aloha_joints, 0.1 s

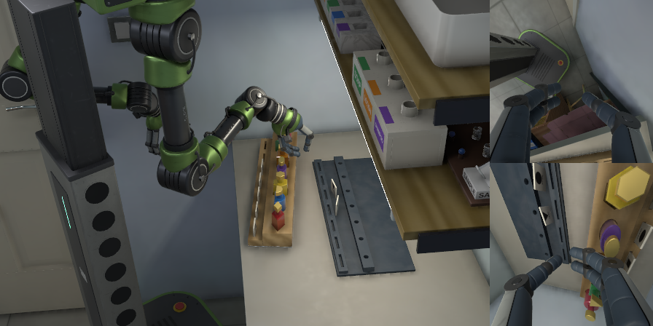R joints -27 -7 105 -49 -64 -113, 510 -115 946, 32 -7 -95, -82 49 -31, 11, tips 0 -22 146, 12 6 146, -12 6 145. L joints -27 -48 127 -38 -61 -110, 212 219 897, 0 -1 -100, 87 50 0, 31, tips 0 25 146, 12 -23 147, -12 -24 147. Torso joints 756. Base. Camera -478 -1453 2108, 41 70 -59, 84 -54 -5
[-0.472, -0.830, 2.225, -0.656, -1.066, -1.918, 0.25, 0.000, 0.025, 0.146, 0.012, -0.023, 0.147, -0.012, -0.024, 0.147, -0.475, -0.116, 1.837, -0.848, -1.122, -1.966, 0.09, 0.000, -0.022, 0.146, 0.012, 0.006, 0.146, -0.012, 0.006, 0.145, 0.756, 0.000, 0.000, 0.000]

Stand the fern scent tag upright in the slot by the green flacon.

[-0.472, -0.830, 2.225, -0.656, -1.067, -1.918, 0.25, 0.000, 0.025, 0.146, 0.012, -0.023, 0.147, -0.012, -0.024, 0.147, -0.290, -0.090, 1.767, -0.753, -0.940, -2.162, 0.09, 0.000, -0.022, 0.146, 0.012, 0.006, 0.146, -0.012, 0.006, 0.146, 0.756, 0.000, 0.000, 0.000]
